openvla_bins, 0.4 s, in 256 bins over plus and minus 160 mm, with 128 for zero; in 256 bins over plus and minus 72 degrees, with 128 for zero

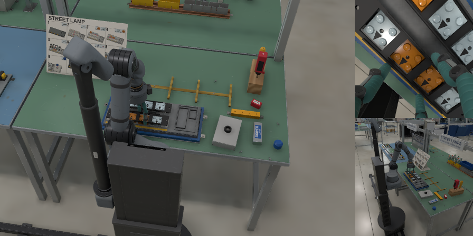R -185 -3 1813, -4 65 76, 14 -75 65, 81. Base. Camera 1453, 3 -65 -76

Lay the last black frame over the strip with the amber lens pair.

128 130 131 128 128 128 147 128 128 128
